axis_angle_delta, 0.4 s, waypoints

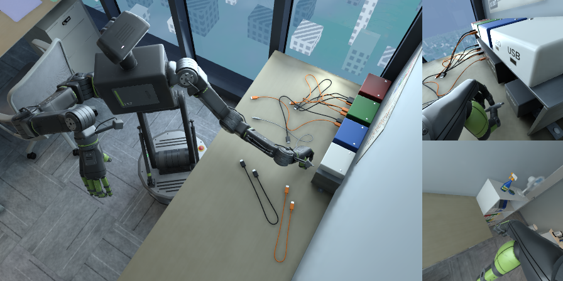R 502 -49 525, 0 0 -100, 100 0 0, 96, tips 15 -12 123, 21 106 124, 4 106 125, -13 107 122, -28 104 102. L 358 716 29, 26 33 -91, 76 -64 -1, 0, tips 19 -34 106, 19 -54 109, 6 -45 63, -10 -44 56, -22 -42 51. Base. Camera 924 322 1526, -45 -3 -89, 10 99 -8

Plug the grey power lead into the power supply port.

right position: -0.1 -0.1 0.0
left position: 0.8 1.0 0.0; rotation: -0.73 0.57 0.37 0.2; gripper: 0.0; thumb: 0.0 -0.7 -0.3; index: 0.1 0.7 -0.5; ring: 0.0 0.0 0.0; little: 0.1 0.0 0.1
base: 0.0 0.0 0.0
